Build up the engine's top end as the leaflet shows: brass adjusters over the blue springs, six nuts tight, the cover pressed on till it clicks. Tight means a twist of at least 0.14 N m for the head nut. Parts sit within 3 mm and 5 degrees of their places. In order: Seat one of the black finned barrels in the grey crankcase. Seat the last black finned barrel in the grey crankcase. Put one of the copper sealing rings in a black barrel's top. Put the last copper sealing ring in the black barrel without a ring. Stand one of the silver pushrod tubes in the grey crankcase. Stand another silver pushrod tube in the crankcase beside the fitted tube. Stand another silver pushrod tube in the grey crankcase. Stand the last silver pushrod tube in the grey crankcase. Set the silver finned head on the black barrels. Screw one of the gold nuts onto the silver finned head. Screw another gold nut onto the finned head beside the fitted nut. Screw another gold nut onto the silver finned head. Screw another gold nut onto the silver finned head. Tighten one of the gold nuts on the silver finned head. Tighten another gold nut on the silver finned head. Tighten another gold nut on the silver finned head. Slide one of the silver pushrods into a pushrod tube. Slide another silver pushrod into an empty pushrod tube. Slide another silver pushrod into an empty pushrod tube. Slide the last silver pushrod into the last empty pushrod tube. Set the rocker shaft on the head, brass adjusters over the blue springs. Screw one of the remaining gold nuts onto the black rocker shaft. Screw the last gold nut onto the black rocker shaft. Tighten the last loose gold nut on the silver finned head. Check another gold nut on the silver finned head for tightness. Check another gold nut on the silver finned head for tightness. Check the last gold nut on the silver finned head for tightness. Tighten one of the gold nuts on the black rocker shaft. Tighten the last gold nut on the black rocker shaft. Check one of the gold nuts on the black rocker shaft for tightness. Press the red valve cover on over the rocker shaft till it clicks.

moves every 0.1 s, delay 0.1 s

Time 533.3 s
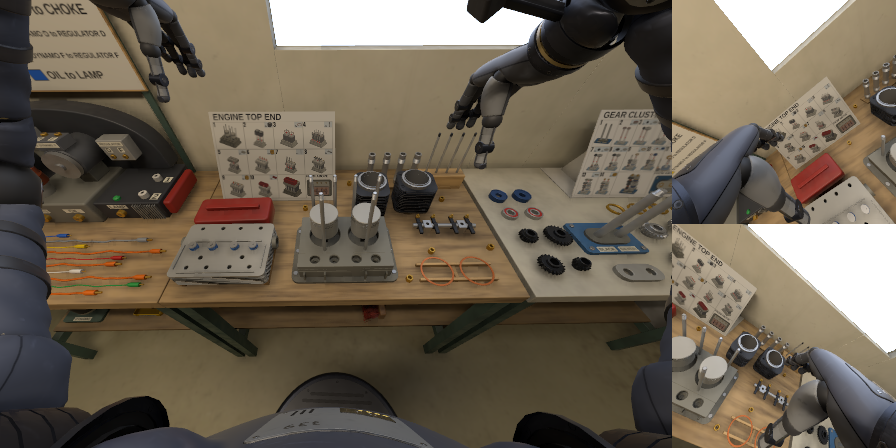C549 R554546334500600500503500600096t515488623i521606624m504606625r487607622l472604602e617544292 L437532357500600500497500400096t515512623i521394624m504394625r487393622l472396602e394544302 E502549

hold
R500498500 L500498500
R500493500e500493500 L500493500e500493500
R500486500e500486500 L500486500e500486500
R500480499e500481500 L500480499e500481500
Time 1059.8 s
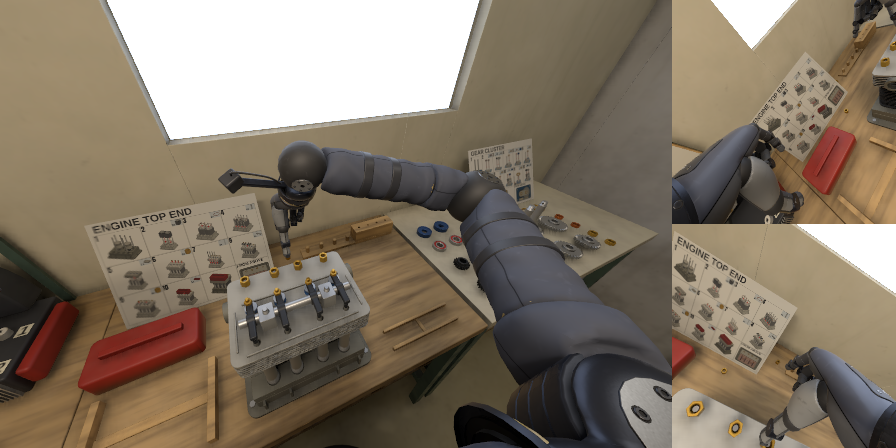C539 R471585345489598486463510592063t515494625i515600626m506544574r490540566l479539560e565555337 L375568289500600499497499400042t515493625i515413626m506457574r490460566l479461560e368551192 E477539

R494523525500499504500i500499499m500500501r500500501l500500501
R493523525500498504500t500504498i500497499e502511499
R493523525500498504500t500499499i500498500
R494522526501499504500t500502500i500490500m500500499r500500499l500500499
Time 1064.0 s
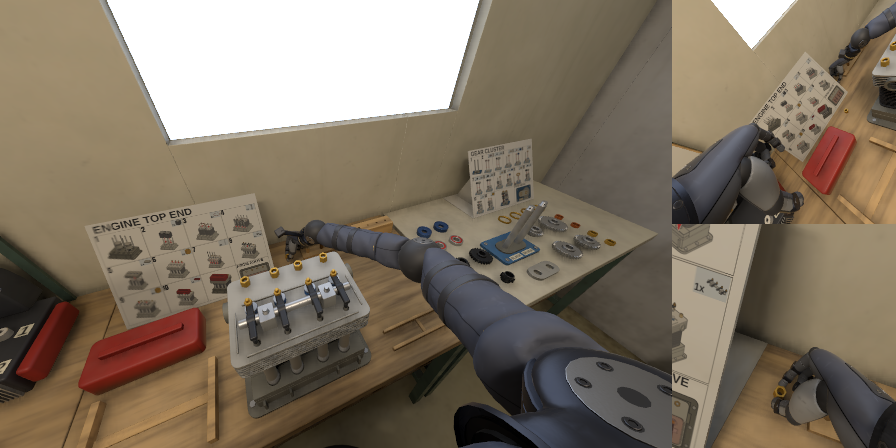C539 R457652394464593488466499594006t515532625i516562626m506544575r490540566l479539560e547589331 L375569288500600499497499400042t515493625i515413626m506457574r490460566l479461560e368552192 E477539

Rt501509497i502490497m500500497r500500498l500500498
Rt501512496i502487496r500500497
Ri502488496m500500497r500500497l501500497
Rt501513496i502488496m500500497r500500497
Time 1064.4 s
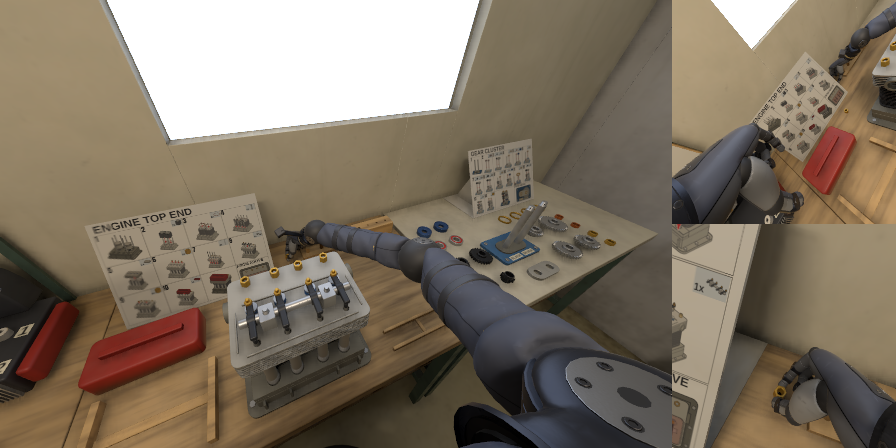C539 R457652394464593488466499594004t515533624i516560626m506544572r490540564l479539558e547589331 L375569288500600499497499400042t515493625i515413626m506457574r490460566l479461560e368552192 E477539

Rm500500497r500500497l501500498
Rm500500497r500500497l500500498
hold
R500498500t500512496m500500497r500501497l500500498
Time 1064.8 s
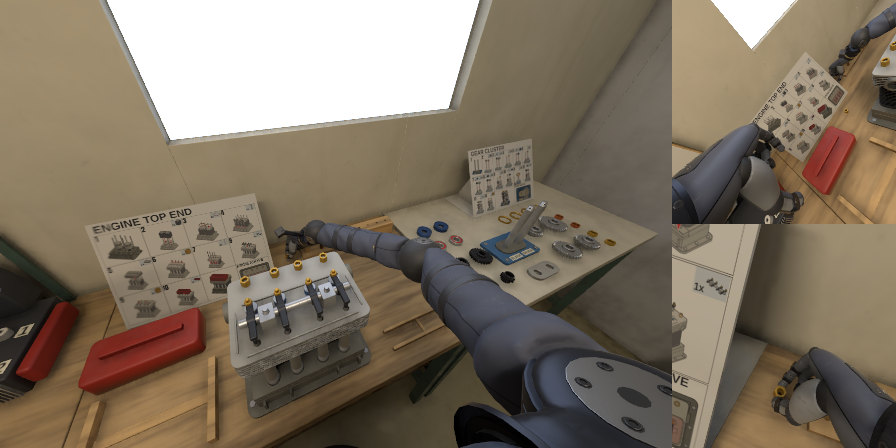C539 R457652394464593488466499594004t515533624i516560626m507544569r490540560l479539555e547589331 L375569289500600499497499400042t515493625i515413626m506457574r490460566l479461560e368552192 E477539

R500488499
R501476498500498500500m500500497l500501498
R501466493500494500500m500500497r499501498
R502462486500490500500
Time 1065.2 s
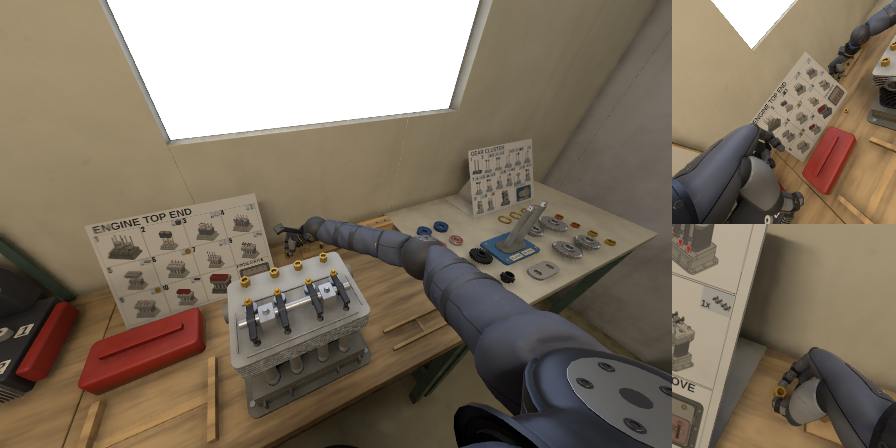C539 R457647393464593487465499594004t515533624i516560626m507544565r491541558l479540553e549587331 L375569288500600499497499400042t515493625i515413626m506457574r490460566l479461560e368552192 E477539

R502460482500487500500t501512497m500501498r500501499l500501499
R502460480499485500500e517481506
R501460480499485500500r500502499l500501499e515480505
R502460480499485500500
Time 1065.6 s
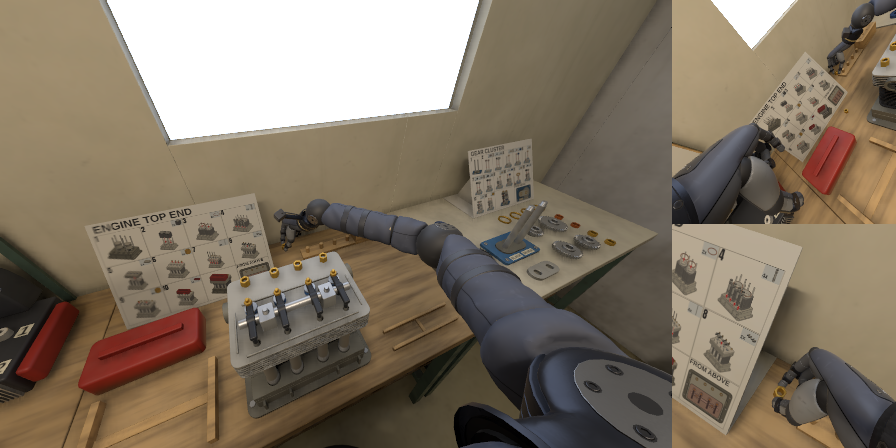C539 R458630386467593482449499586004t515533625i516560626m507545563r490542556l478541552e556580334 L375568288500600499497499400042t515493625i515413626m506457574r490460566l479461560e368551192 E477539

R502460480500485500500
R502460479500484500500
R502462477499483500500
R502464474499482500500
